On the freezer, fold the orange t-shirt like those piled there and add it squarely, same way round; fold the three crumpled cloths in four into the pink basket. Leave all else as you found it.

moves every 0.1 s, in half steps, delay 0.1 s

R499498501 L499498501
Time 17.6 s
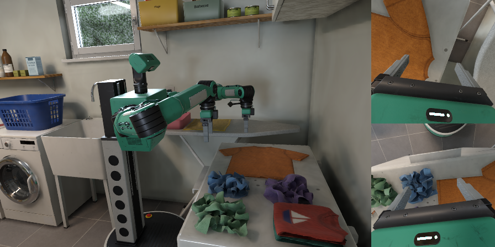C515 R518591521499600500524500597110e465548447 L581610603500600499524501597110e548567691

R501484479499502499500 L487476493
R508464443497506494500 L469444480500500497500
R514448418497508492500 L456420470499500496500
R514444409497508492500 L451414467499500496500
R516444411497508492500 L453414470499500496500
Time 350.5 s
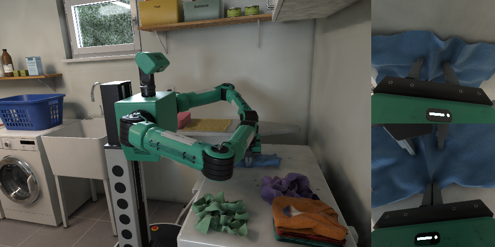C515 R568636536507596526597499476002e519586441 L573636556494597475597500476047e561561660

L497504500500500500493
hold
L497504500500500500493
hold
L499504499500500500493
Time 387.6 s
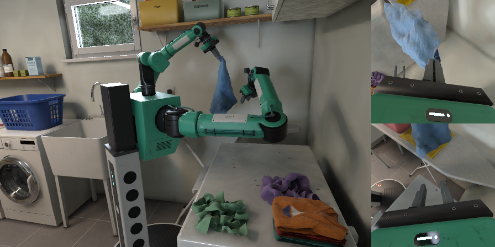C515 R578567595483571569588480542033e576570480 L556509655557582504570449550002e450506698

B500500414
B500500415
B500500418
B500500421
B500500425
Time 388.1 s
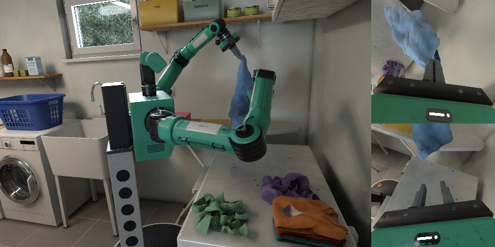C515 R580567551505571571597479513033e544570441 L578509615556582486582449526002e490506688

B500500429
B500500433
B500500438
B500500443
B500500449
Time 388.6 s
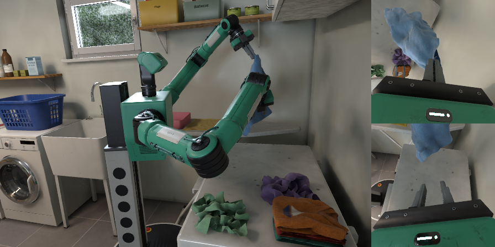C515 R573567516522571567597479489033e509570418 L586508579551582473586449506002e519506670

B500500456
B500500463
B500500469
B500500476
B500500484
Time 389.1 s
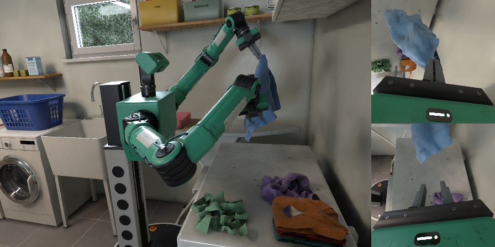C515 R564567498532571563595479476033e486570409 L587508558546582466586449493002e535506656

B500500491
hold
hold
hold
hold
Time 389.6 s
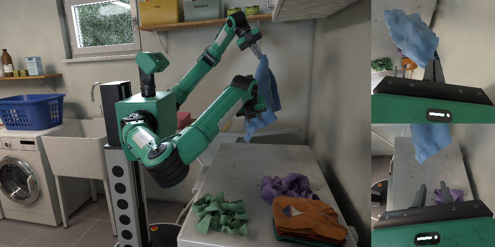C515 R563567495533571563594479473033e481570408 L586508554546582465585449491002e538506653

hold
hold
hold
hold
hold
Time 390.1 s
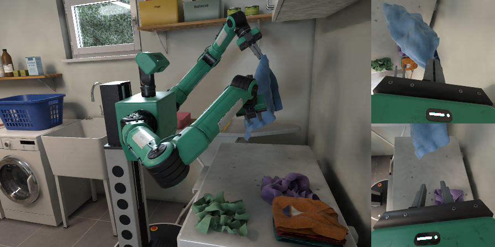C515 R563567495533571563594479473033e481570408 L586508554546582465585449491002e538506653

hold
hold
hold
hold
hold
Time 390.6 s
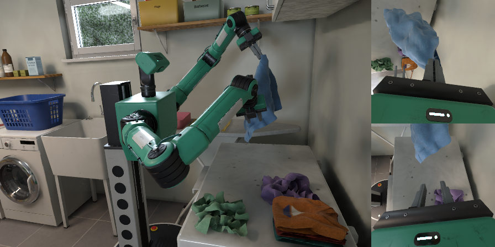C515 R563567495533571563594479473033e481570408 L586508554546582465585449491002e538506653

hold
hold
hold
hold
hold
